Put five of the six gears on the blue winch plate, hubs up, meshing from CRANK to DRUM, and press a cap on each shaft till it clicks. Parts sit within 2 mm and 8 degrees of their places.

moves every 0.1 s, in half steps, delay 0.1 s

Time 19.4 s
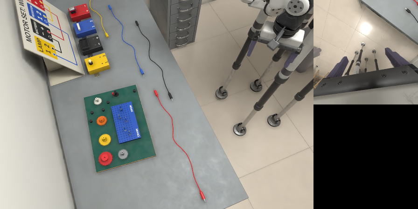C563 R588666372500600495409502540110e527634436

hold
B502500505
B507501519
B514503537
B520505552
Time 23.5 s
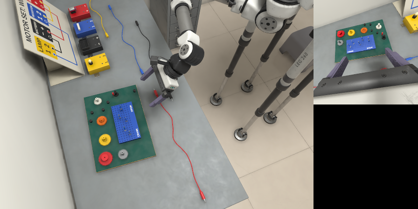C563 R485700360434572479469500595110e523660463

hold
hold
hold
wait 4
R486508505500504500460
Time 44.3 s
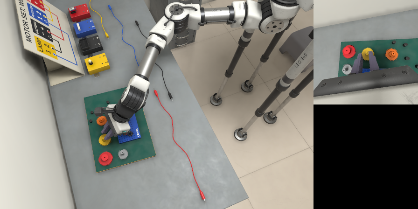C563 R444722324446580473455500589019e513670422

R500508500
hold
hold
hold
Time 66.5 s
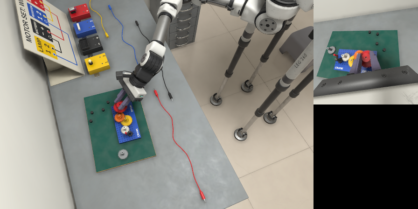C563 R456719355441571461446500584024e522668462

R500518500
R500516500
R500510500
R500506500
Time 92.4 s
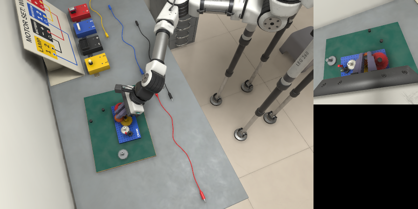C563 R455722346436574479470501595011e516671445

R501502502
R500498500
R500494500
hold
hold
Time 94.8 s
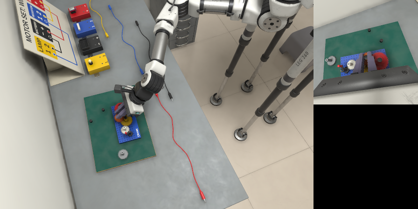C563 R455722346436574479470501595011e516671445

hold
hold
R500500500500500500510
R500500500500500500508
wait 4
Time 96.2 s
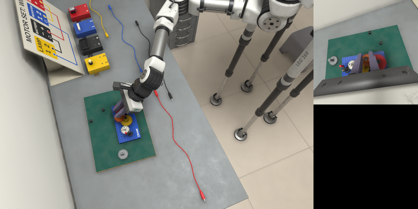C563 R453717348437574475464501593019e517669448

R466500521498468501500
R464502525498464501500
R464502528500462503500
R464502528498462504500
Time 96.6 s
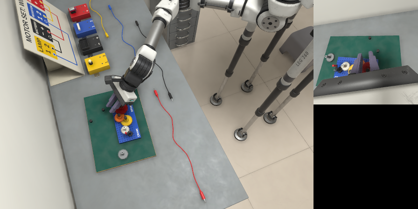C563 R446717353444573460442500581019e520669456

R464506525497462502500
R466514524497464502500
R476530517498472504500
R486544512500482503500
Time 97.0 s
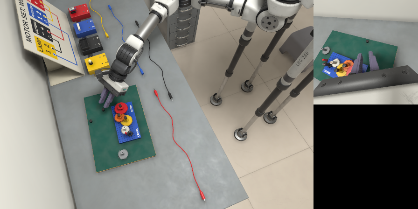C563 R439720357454571446424500565019e521673460

R495542506
R498530501500498500506
R500514500
R500506500
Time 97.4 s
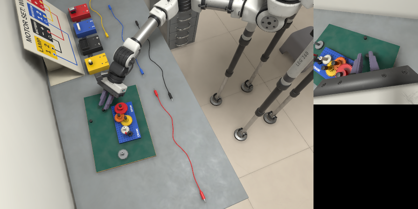C563 R438727358456570444421500562019e522677460

hold
hold
hold
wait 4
R493508493
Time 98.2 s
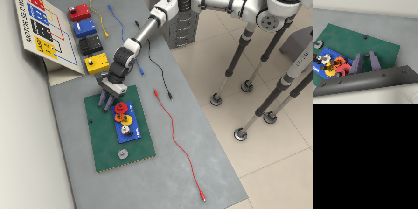C563 R438727358456570444422500562025e522677460

R485516489
R487522489
R493520493500500500475
R498512497
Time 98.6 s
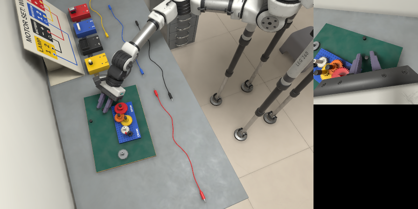C563 R436731356456570444422500562025e521679456

R500506500
hold
hold
hold
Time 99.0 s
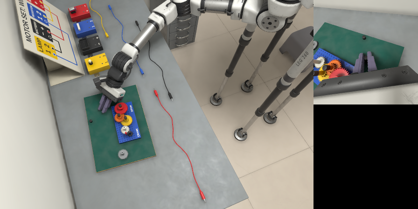C563 R435732356456570444422500562011e521680456

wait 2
R500488500
R502472499
R509454491
R519444482
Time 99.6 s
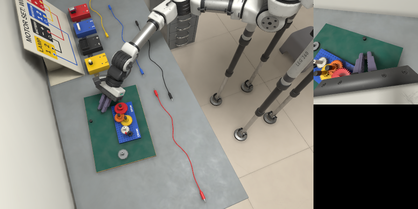C563 R436728356456570444422500562011e521677457

R538444463500498500500
R556454448500496500500
R570472436500496500500
R573486434500496500500e492480481
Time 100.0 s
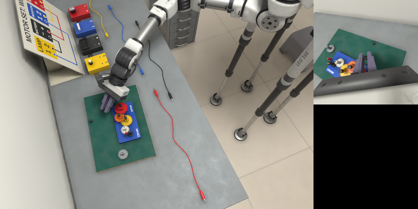C563 R445717348457570444421500561011e520670456

R576496431500496500500e490484475
R573498434498496501500
R561502444
R546504458500498500500
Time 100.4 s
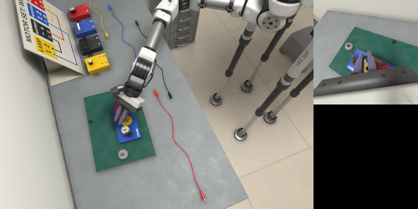C563 R461717334458570442419500559011e518669451

R531506471500498500500
R519506482
R507506493
hold
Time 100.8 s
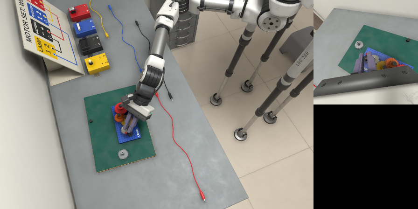C563 R467718328458570442418500558011e517670449

R500502500
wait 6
R500502500
R500506500502500499500
R500510500
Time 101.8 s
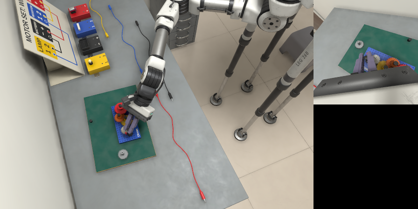C563 R467718328459570442418500558011e517670448

R500510500
R500508500
hold
hold
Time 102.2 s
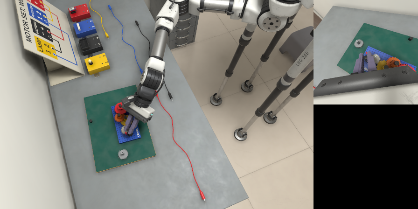C563 R467720328459570442418500558011e517671448

hold
R500506500
R500512500
R500516500
R501516502
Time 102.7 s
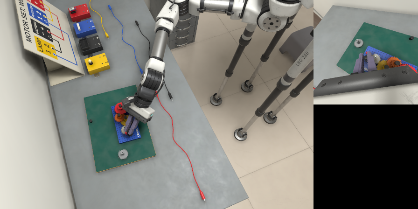C563 R467721328459570442418500558011e517672448

R501518502
hold
R501510502
R501502502
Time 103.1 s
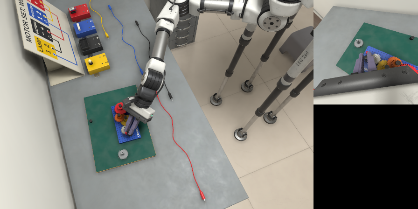C563 R467722328458569441418500558011e517673448

R501496502
R501494502
R501492502
hold
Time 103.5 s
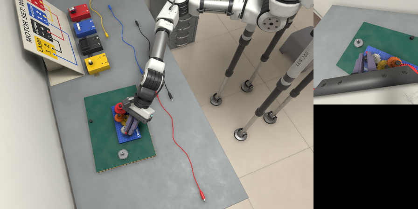C563 R467722328459571442418500558011e517672448

hold
R500498500
hold
hold
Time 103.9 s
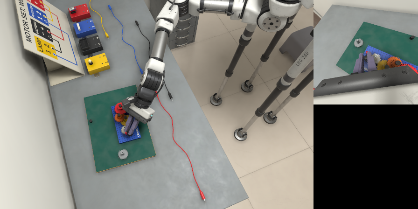C563 R467722328459571442418500558011e517672448

hold
R501498502500500500510
R500498500500500500509
hold
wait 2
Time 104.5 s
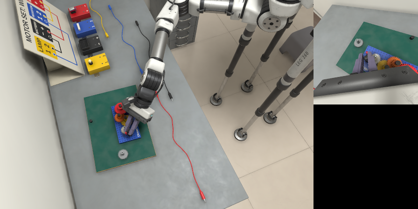C563 R467721328459571442418500558021e517672448

hold
hold
hold
R495484503500502500500
R487470506500506500500
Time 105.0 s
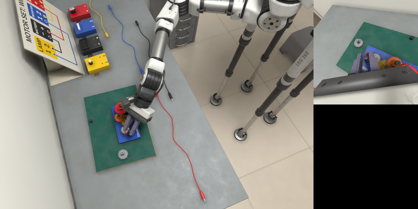C563 R467720328459571442419500558020e517671448

R469476515500514500500
R449492521502522499500
R435500526502528496500
R428500529502532496500
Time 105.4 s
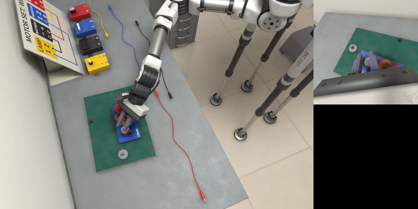C563 R457717332452572449428501569020e516670446

R424500532502534499500
R427500532502534499500
R427502532503534498500
R427502532503534498500
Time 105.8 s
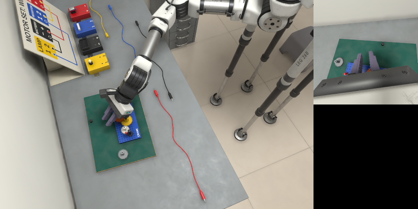C563 R441717339443573463447501585020e515669441

R427508532502534499500
R432518529502532499500
R453534521503522500500
R480546509503510500500
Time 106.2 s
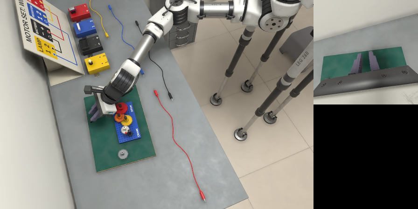C563 R428721344437574477466500594020e514671433

R495540503
R498526501500500500505
R500512500
R502508499
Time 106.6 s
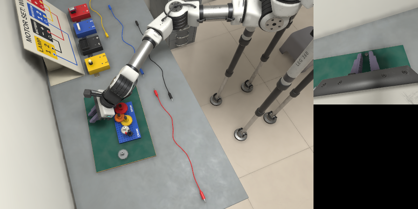C563 R427727345437574478467500594020e514674432

hold
hold
hold
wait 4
R489504498499502506500
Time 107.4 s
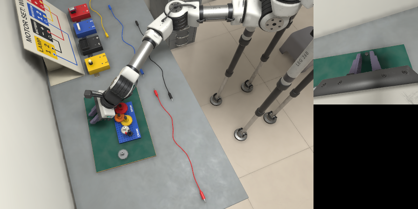C563 R427727344437574478467500594025e514674432

R480508497497502510500
R482516496497500510500
R488516496497500507475
R493512497498500504500
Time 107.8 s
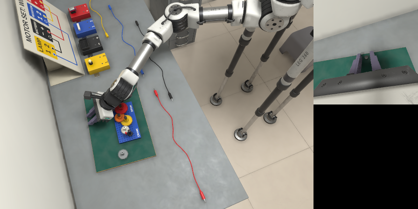C563 R423730344433570477468500595025e514677431

R497508500
hold
hold
hold
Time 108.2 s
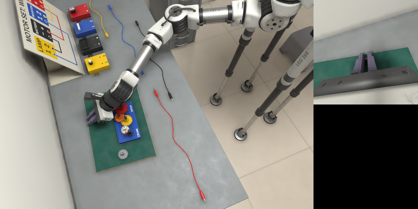C563 R423731344432570477468500595011e515678431

R502488499
R503474498
R510456497e498468511
R523446494500502500500e497466510
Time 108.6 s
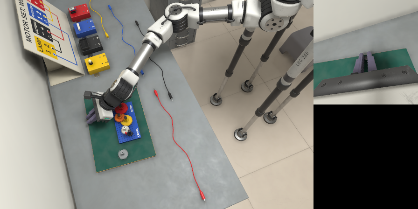C563 R424726343432569477468500595011e514674432

R545444488500504500500e499466516
R567452480500506500500
R581470477500508500500
R586484473500508500500
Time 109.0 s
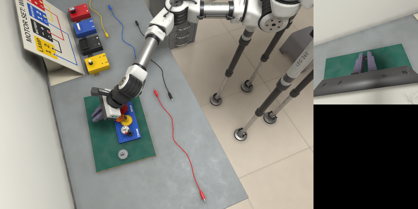C563 R437716340431569479471500596011e514669434

R591496472500508500500
R589500474500508500500
R575502478502506499500
R557504484502506499500
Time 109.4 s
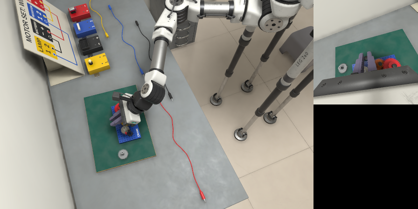C563 R455716335430569483476500597011e514668433

R536506489
R521508492
R509508496
hold
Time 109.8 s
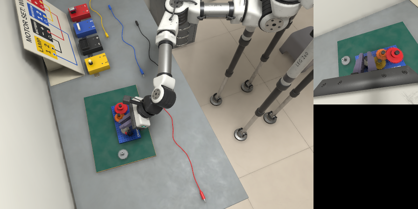C563 R461717333430570484478500598011e514669432

R502502499
hold
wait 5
R500504500
R500506500497500500500
